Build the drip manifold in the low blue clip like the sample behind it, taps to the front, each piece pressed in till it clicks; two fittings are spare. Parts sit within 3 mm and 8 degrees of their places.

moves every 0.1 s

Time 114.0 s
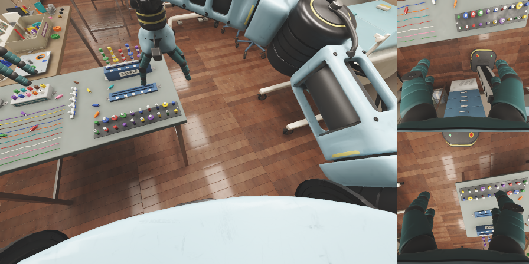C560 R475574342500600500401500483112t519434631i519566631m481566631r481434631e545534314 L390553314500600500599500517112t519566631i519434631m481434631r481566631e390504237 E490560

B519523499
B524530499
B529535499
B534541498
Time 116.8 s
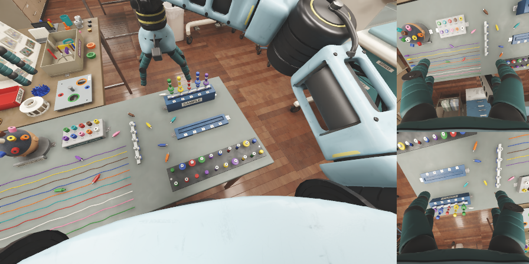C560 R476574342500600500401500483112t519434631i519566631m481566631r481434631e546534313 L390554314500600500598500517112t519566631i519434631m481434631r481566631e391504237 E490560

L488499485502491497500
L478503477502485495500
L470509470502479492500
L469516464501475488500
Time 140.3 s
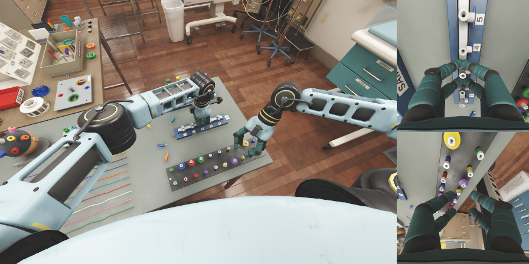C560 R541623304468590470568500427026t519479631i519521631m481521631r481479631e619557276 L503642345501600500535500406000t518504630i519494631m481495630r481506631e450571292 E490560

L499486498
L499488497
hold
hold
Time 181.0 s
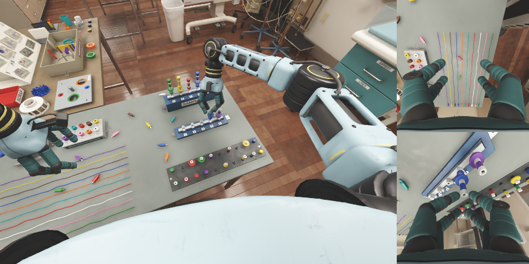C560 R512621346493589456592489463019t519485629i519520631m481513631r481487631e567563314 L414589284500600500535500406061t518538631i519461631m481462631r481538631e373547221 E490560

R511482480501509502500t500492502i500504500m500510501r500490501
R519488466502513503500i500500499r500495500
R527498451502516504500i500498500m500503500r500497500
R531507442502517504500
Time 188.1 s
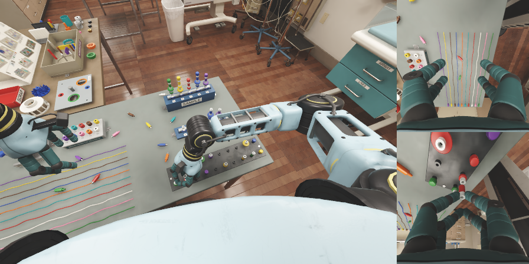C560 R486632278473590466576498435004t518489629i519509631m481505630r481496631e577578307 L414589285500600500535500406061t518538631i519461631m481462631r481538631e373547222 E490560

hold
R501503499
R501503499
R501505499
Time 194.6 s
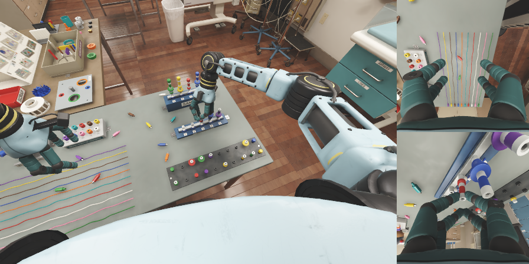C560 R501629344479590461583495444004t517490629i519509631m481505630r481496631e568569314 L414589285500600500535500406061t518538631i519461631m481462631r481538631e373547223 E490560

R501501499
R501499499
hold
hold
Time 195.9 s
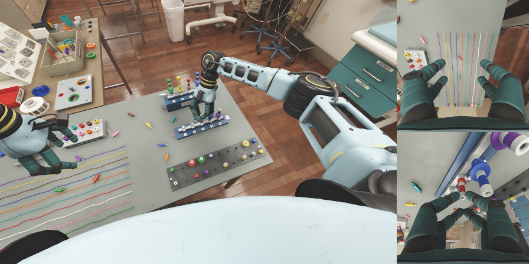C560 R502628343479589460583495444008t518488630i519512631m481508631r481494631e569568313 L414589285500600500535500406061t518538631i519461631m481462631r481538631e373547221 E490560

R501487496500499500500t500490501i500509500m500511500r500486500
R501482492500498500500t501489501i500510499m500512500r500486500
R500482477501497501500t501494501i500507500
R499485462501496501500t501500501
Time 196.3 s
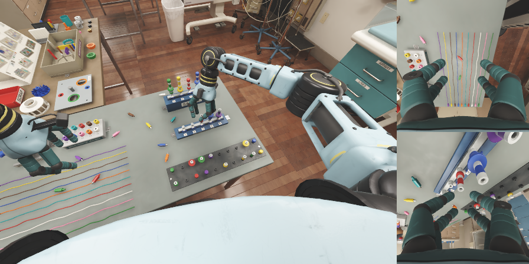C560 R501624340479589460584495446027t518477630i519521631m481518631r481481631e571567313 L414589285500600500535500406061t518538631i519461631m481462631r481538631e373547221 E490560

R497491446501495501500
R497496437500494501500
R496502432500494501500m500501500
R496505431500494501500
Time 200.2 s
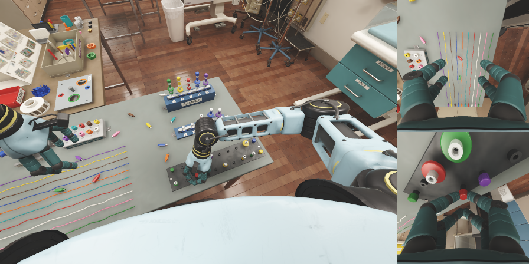C560 R497642281484590460593500463008t519489629i519513630m481505630r481496630e581580305 L414589285500600500535500406061t518538631i519461631m481462631r481538631e373547222 E490560

R502467506
R504460514500501500500
R507459529
R510463543499502500500
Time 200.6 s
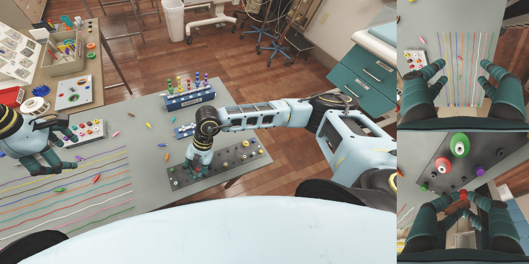C560 R498631285483590460593501462008t519489629i519513630m481505630r481496630e583575306 L414589285500600500535500406061t518538631i519461631m481462631r481538631e373547222 E490560

R511469554
R512475560499502500500
R511481563500502500500
R510485565500502500500
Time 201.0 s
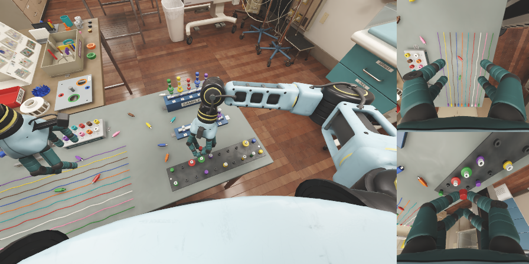C560 R501622304482590460592500460008t519489629i519513630m481505630r481496630e585569308 L414589285500600500535500406061t518538631i519461631m481462631r481538631e373547222 E490560

R509489566500502500500
R507492566501502500500
R505496564501502500500
R502500560501502500500
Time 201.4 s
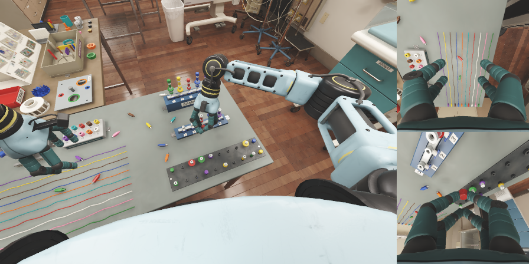C560 R503619325481589459591500459008t519489629i519513630m481505630r481496630e580567310 L414589285500600500535500406061t518538631i519461631m481462631r481538631e373547221 E490560

R500503552
R498506542
R497507529502501500500
R497508517
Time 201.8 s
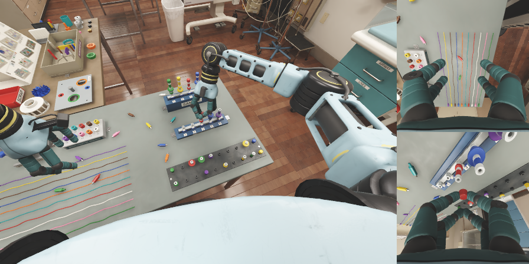C560 R503620340481589459590500457008t519489629i519513630m481505630r481496630e572566313 L414589285500600500535500406061t518538631i519461631m481462631r481538631e373547221 E490560

R498506508
hold
hold
hold
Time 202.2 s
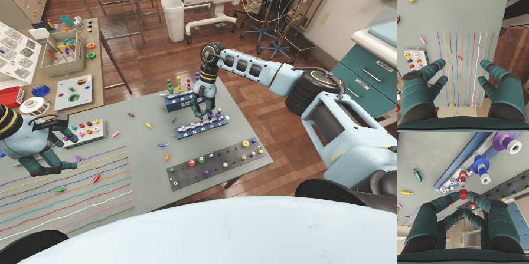C560 R502622343481590461590501457008t519489629i519513630m481505630r481496630e570566313 L414589285500600500535500406061t518538631i519461631m481462631r481538631e373547221 E490560

R501500499
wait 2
R501501498
R501502498
R501503498
R501504499
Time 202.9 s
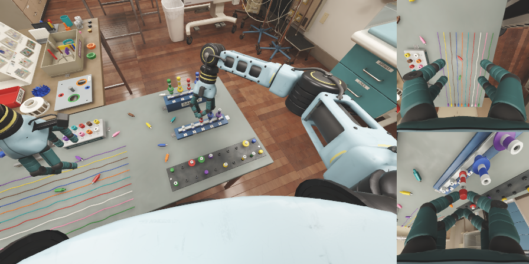C560 R502622342481590461590501457008t519489629i519513630m481505630r481496630e570566313 L414589285500600500535500406061t518538631i519461631m481462631r481538631e373547221 E490560

R501505499
R501507499
R501508499
R501509499
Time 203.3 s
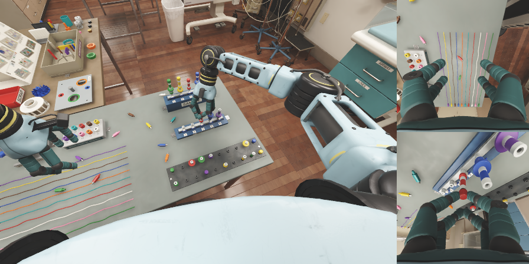C560 R502625342481590461590501457008t519489629i519513630m481505630r481496630e569567313 L414589285500600500535500406061t518538631i519461631m481462631r481538631e373547221 E490560

R501510499
R501511499
R501514498
R501516498t500523488i500462473
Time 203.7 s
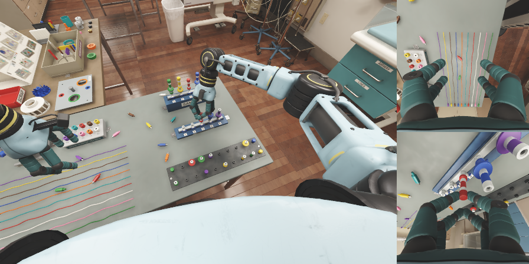C560 R502626343481590462590501457008t519489629i519513630m481505630r481496630e569568314 L414589285500600500535500406061t518538631i519461631m481462631r481538631e373547222 E490560

Rt500524487i500462474
R501514499
R501499501t500516491i500474482m500467474r500535473
R502491500t500512494i500480488m500471480r500530479
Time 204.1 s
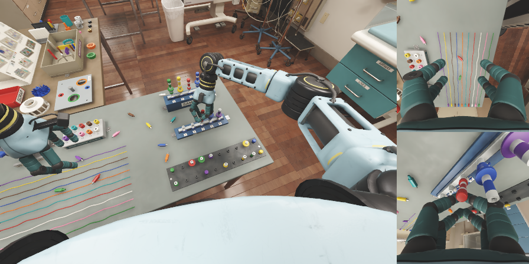C560 R502630342481590461590500457000t518495627i519503626m481505630r481496630e569569312 L414589285500600500535500406061t518538631i519461631m481462631r481538631e373547221 E490560

R502488499t500496504i500504505m500499501r500500501
R502488500t500497504
R501492500t500494502i500501503
Rt501500500i500499500m500496498r500505498
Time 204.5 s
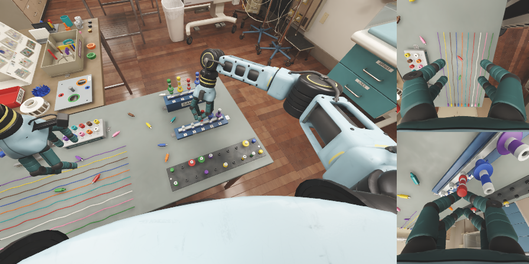C560 R502626343481590461590501457000t518490631i519507631m481507632r481493632e569568313 L414589285500600500535500406061t518538631i519461631m481462631r481538631e373547221 E490560

Rt500512495i500483491m500480489r500520489
Rt500522489i500471480m500468478r500533477
Rt500522487i500469477m500464474r500536473
Rt500515491i500476484m500471481r500529481
Rt500509495i500484491m500479488r500521488
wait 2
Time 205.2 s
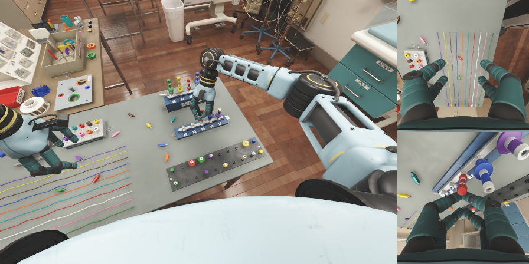C560 R502626342481590461590501457000t519494629i519504630m481505631r481495631e569568313 L414589285500600500535500406061t518538631i519461631m481462631r481538631e373547221 E490560

R501498499t500508496i500487492m500482490r500518489
R501497499t500499499i500498497m500495495r500505495
R501495499t500489501i500512501m500510499r500490499
R501493499t500486502i500516502m500515500r500484500
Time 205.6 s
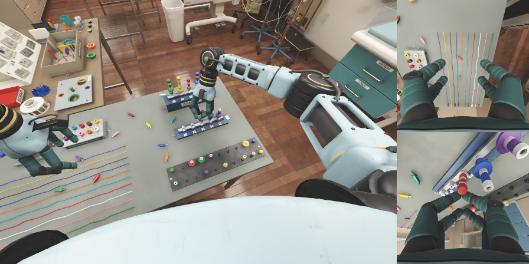C560 R502625342481590461590501457006t519487630i519509629m481509630r481491630e569568313 L414589285500600500535500406061t518538631i519461631m481462631r481538631e373547221 E490560

R501488499500502500500r500486501
R501483500500505500500
R502483502499511500500
R502485504499516500500i500502500
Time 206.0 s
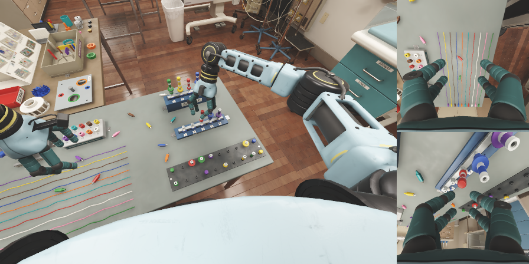C560 R502621343478590462587500451025t519479631i519520631m481520631r481479631e571566313 L414589285500600500535500406061t518538631i519461631m481462631r481538631e373547221 E490560

R502490506499521500500
R502494507500522500500
R503498508500523500500
R503500507500523500500
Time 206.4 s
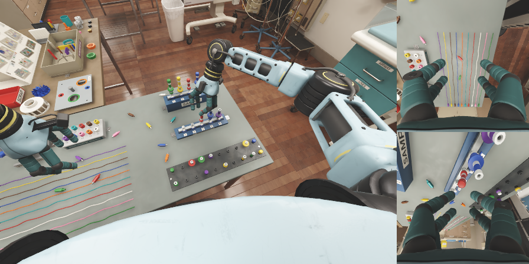C560 R502619346470590468572500431026t519479631i519521631m481521631r481479631e575566312 L414589285500600500535500406061t518538631i519461631m481462631r481538631e373547221 E490560

R502504506500520500500
R502506503500516500500
R501505501
R501503500
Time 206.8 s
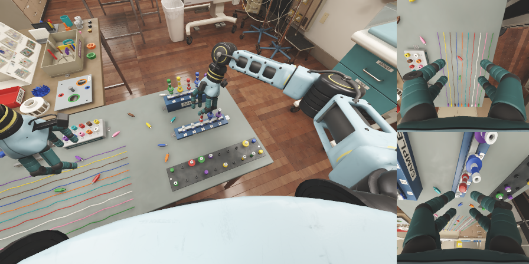C560 R502620347465590473560500420026t519479631i519521631m481521631r481479631e578567311 L414589285500600500535500406061t518538631i519461631m481462631r481538631e373547221 E490560

hold
hold
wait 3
R500505498
R498510497
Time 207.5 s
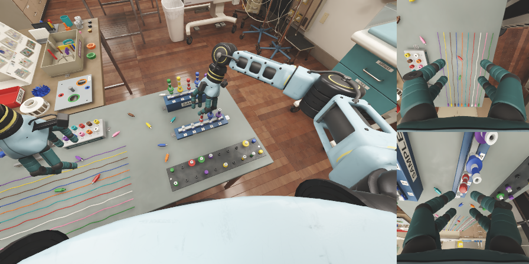C560 R502621347465590474559500419026t519479631i519521631m481521631r481479631e579567311 L414589285500600500535500406061t518538631i519461631m481462631r481538631e373547221 E490560

R498515496
R498516496
R499515495
R499513494
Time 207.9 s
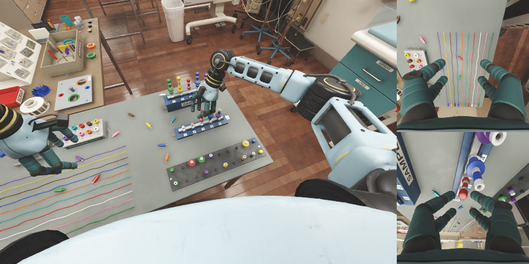C560 R501626346465590474559500420026t519479631i519521631m481521631r481479631e578569310 L414589285500600500535500406061t518538631i519461631m481462631r481538631e373547221 E490560

R500509495
hold
hold
hold
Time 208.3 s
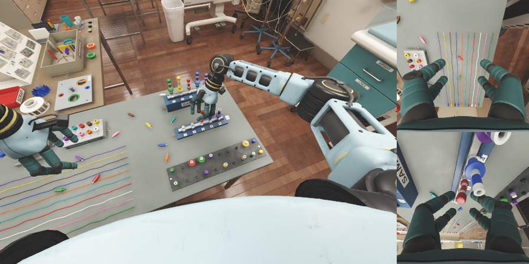C560 R501628345465590474559500420026t519479631i519521631m481521631r481479631e578570310 L414589285500600500535500406061t518538631i519461631m481462631r481538631e373547221 E490560

hold
R501501499t500505500i500495500m500495500r500505500
hold
R501501499t500505500i500495500r500505500
Rt500505500i500495500m500495500r500505500
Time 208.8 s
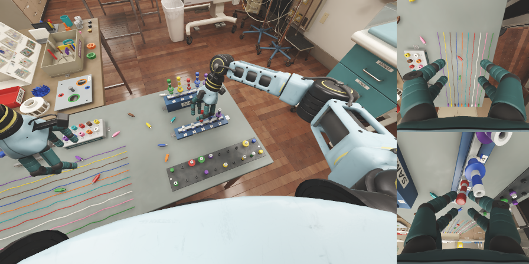C560 R501629345465590474559500420017t519484631i519517631m481516631r481483631e578570310 L414589285500600500535500406061t518538631i519461631m481462631r481538631e373547221 E490560

Rt500505500i500495500r500505500
R501500499t500505500i500495500m500495500r500505500
Rt500505500i500495500m500495500r500505500
Rt500500499i500500499m500495500r500505500
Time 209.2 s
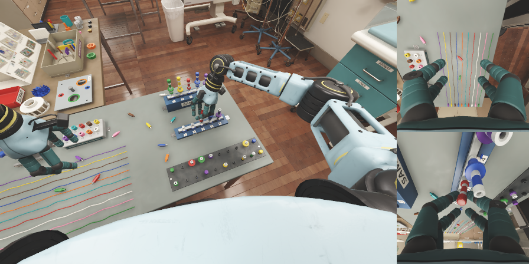C560 R501629345465590474559500420009t519488632i519513632m481511631r481489631e578570310 L414589285500600500535500406061t518538631i519461631m481462631r481538631e373547221 E490560

Rt500499499i500500499m500495500r500505500
Rm500495500r500505500
Rt500501500i500498500m500499500r500501500
Rt500509497i500486495m500488494r500512494
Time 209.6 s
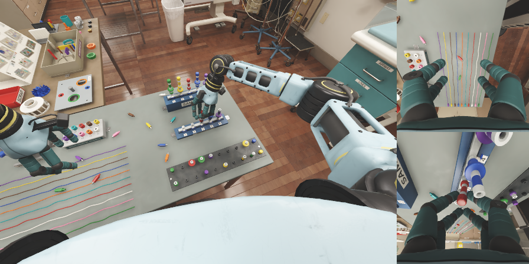C560 R501629345465590474559500420010t519488631i519513631m481507631r481493631e578570310 L414589285500600500535500406061t518538631i519461631m481462631r481538631e373547221 E490560

R500500498t500514494i500479490m500481489r500519488
R500500496
R500500495t500513494i500479490m500481490r500519489
R500502494t500513494i500479489m500481489r500519489
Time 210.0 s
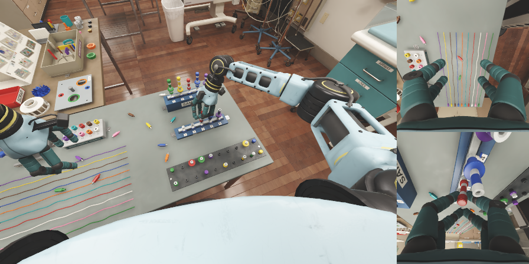C560 R501629345465590474559500419005t519490630i519511631m481505630r481495630e578570310 L414589285500600500535500406061t518538631i519461631m481462631r481538631e373547221 E490560

R500504495t500514494i500478489m500480489r500520489
R500507496t500515493i500475487m500478487r500523487
R500510497t500518491i500472483m500474483r500526483
R500512498t500520489i500468480m500471480r500529479
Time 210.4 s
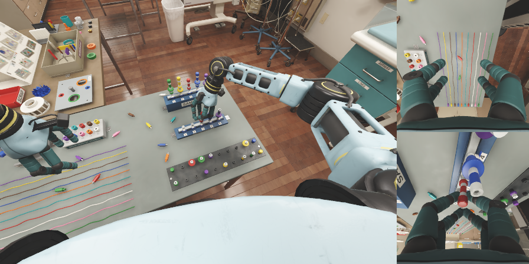C560 R500630344465590474559500420004t518490630i519511630m481505630r481495630e578571310 L414589285500600500535500406061t518538631i519461631m481462631r481538631e373547222 E490560

R500514498t500522488i500465477m500468476r500532476
R500515498t500525485i500463473m500465472r500535471
R501515499i500463473m500465471r500536471
Ri500470477
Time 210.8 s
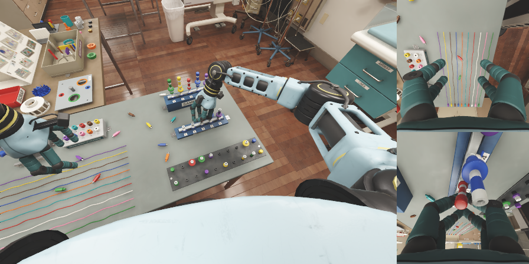C560 R500633344465590474559500420000t518496627i519503627m481505630r481496630e578572310 L414590285501600500535500406061t518538631i519461631m481462631r481538631e373547222 E490560

hold
R504502501t501497504i500503504m500499501r500500501
R504498501e502496501
R504493502
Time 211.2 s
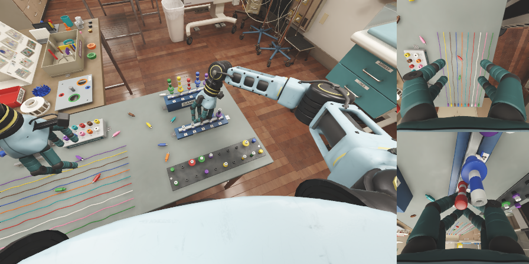C560 R500633344465590474559500420000t518494630i519504629m481507631r481493632e578572310 L414589285500600500535500406061t518538631i519461631m481462631r481538631e373547222 E490560

R504491502t501500500i500500501m500495497r500506497
R503490501t500512493i500482490m500478487r500523487
R503492500t500522486i500468476m500465475r500535474
Rt500524484i500464470m500462469r500539468
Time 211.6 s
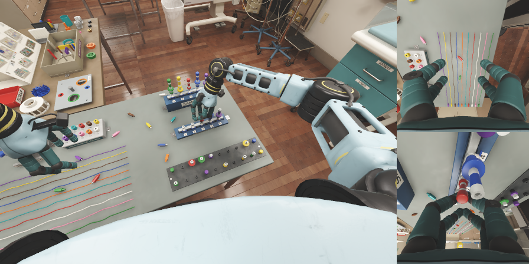C560 R500630344465590474559500420000t518496629i519504630m481505630r481495631e579570310 L414589285500600500535500406061t518538631i519461631m481462631r481538631e373547222 E490560

hold
R502498500
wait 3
R502498500t500520487i500468475m500466474r500535473
R502497500t500507495i500485489m500484489r500517488
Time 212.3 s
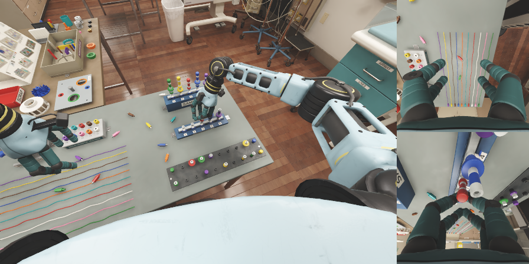C560 R500630344465590474559500420000t518496629i519505630m481505630r481495631e579570310 L414589285500600500535500406061t518538631i519461631m481462631r481538631e373547221 E490560

R501495500t500490501i500507499m500507499r500493499
R501493499t500484502i500516501m500516501r500484500
R501490499r500485501
R501486499
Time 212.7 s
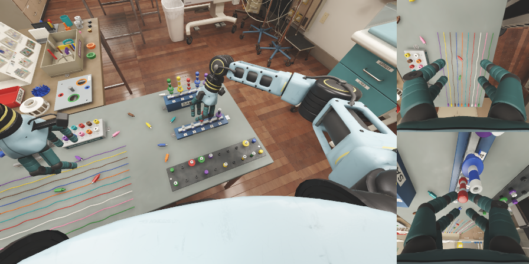C560 R500628344465590474559500420018t518482631i519516631m481516631r481484631e579569310 L414589285500600500535500406061t518538631i519461631m481462631r481538631e373547221 E490560

R501481499
R501478499
R501482499
R501489499
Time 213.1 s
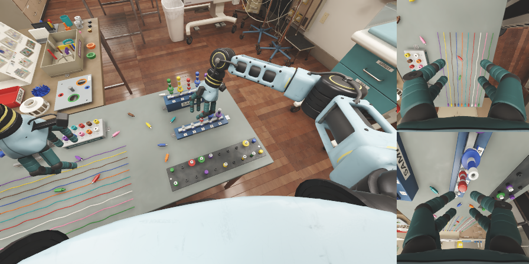C560 R500622344465590474559500419025t518479631i519521631m481520631r481479631e580567310 L414589285500600500535500406061t518538631i519461631m481462631r481538631e373547221 E490560

hold
hold
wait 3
R501502499
R501506499500501501500
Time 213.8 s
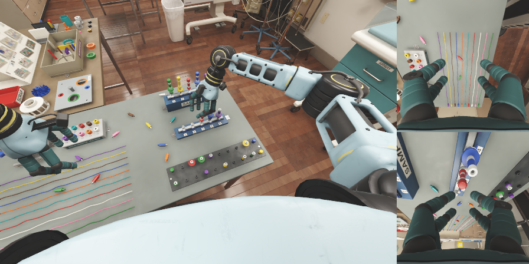C560 R501621344465590474559500420025t518479631i519521631m481520631r481479631e580566310 L414589285500600500535500406061t518538631i519461631m481462631r481538631e373547221 E490560

R501512499
R501517500
R502520500
R502522500
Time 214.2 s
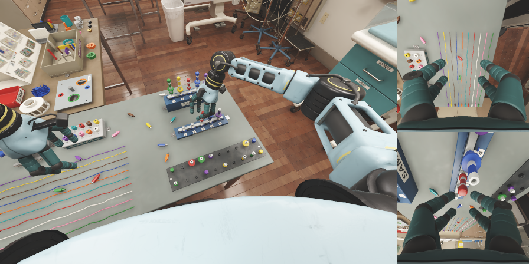C560 R501626344464590474559500419025t518479631i519521631m481520631r481479631e580568310 L414589285500600500535500406061t518538631i519461631m481462631r481538631e373547221 E490560

R502521499
R502519499
R501515499
R501512499
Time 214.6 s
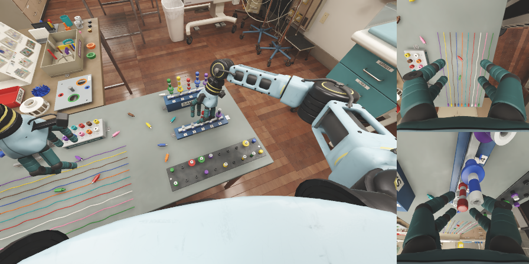C560 R501632344464589474559500419025t518479631i519521631m481520631r481479631e579571309 L414589285500600500535500406061t518538631i519461631m481462631r481538631e373547221 E490560

hold
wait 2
R501500499
hold
hold
